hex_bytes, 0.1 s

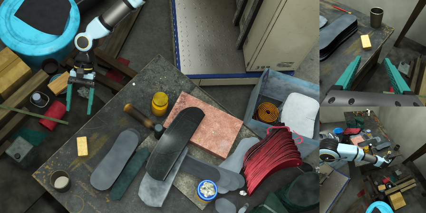R -191 1505 611, -12 64 -76, -99 1 16, 63. Camera 1938, 6 92 38, 100 -6 0

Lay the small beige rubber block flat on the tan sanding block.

8A17A98A98308317CB371
